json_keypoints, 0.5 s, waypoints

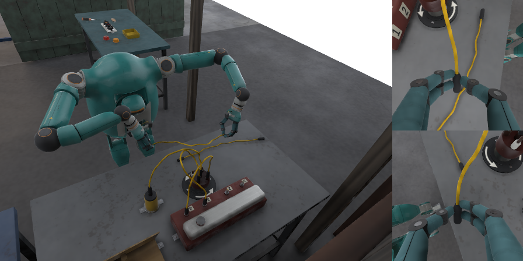R 328 4 119, 18 41 -90, 95 -31 5, 9, tips 0 -14 144, 12 11 146, -12 13 146. L 433 403 112, 14 -42 -90, -98 -19 -6, 8, tips 0 12 143, 12 -13 145, -12 -14 145. Base. Camera 1148 -280 1006, -61 42 -67, 51 86 6
{"right": {"points": [306.7, -45.4, 226.0, 314.2, 8.1, 117.9, 341.6, -0.8, 119.2], "thumb": [0.0, -14.1, 144.4], "index": [11.5, 11.0, 145.8], "middle": [-11.5, 12.7, 146.1]}, "left": {"points": [415.9, 453.7, 219.7, 418.6, 400.2, 111.4, 446.4, 405.6, 113.2], "thumb": [0.0, 12.2, 142.8], "index": [11.5, -12.9, 145.2], "middle": [-11.5, -13.7, 145.3]}, "base": [0.0, 0.0, 0.000]}

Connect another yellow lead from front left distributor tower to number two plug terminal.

{"right": {"points": [306.7, -45.7, 226.0, 318.4, 6.4, 118.1, 337.4, 0.2, 119.0], "thumb": [0.0, 4.3, 136.0], "index": [11.5, -3.1, 139.6], "middle": [-11.5, -2.4, 139.9]}, "left": {"points": [415.9, 453.7, 219.7, 422.7, 401.0, 111.7, 442.2, 404.8, 112.9], "thumb": [0.0, -2.0, 135.7], "index": [11.5, 0.4, 139.8], "middle": [-11.5, -0.4, 140.0]}, "base": [0.0, 19.9, 0.000]}
